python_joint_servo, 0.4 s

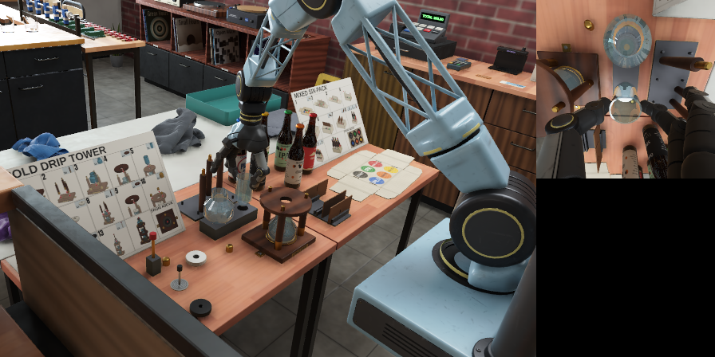R joints -15 43 -29 100 29 44 -32, 740 -77 140, 1 0 -100, 100 4 1, 45, tips 0 -36 175, 30 101 174, 0 33 178, -30 101 174. Torso joints 505. Base. Camera -95 791 772, 58 -67 -46, -72 -69 10
arm.servo_j([-0.257, 0.759, -0.513, 1.746, 0.513, 0.767, -0.552])
arm.gripper.move(0.045)
arm.move_thumb(0.000, -0.036, 0.175)
arm.move_index(0.030, 0.101, 0.174)
arm.move_middle(0.000, 0.033, 0.178)
arm.move_ring(-0.030, 0.101, 0.174)
torso.move(0.505)
base.move(0.000, 0.000, 0.000)

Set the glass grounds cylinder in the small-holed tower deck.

arm.servo_j([-0.263, 0.743, -0.520, 1.749, 0.503, 0.780, -0.545])
arm.gripper.move(0.031)
arm.move_thumb(0.000, -0.016, 0.170)
arm.move_index(0.030, 0.098, 0.175)
arm.move_middle(0.000, 0.003, 0.168)
arm.move_ring(-0.030, 0.096, 0.176)
